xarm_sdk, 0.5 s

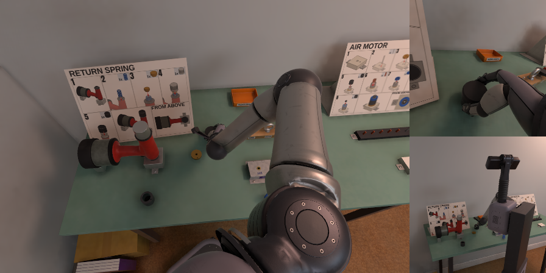R 462 -345 31, 57 8 -81, 17 -98 3, 52, tips 13 10 104, 20 75 107, 5 75 105, -9 36 47. Base. Head -37 57. Camera 107 -45 715, 44 -33 -84, -60 -80 0
arm.set_servo_cartesian([461.8, -344.8, 30.8, 178.1, -35.4, 11.0])
arm.set_gripper_position(550)
arm.move_thumb(12.9, 10.3, 104.4)
arm.move_index(19.6, 75.3, 107.2)
arm.move_middle(5.2, 74.8, 105.4)
arm.move_ring(-8.7, 36.2, 46.9)
base.move(0.0, 0.0, 0.0)
head.move(-37.1, 56.7)

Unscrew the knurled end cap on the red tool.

arm.set_servo_cartesian([461.9, -344.3, 31.0, 178.1, -35.4, 11.0])
arm.set_gripper_position(745)
arm.move_thumb(12.8, -0.3, 104.7)
arm.move_index(19.6, 87.4, 105.4)
arm.move_middle(5.2, 77.8, 105.5)
arm.move_ring(-8.6, 34.2, 53.8)
head.move(-37.0, 56.6)
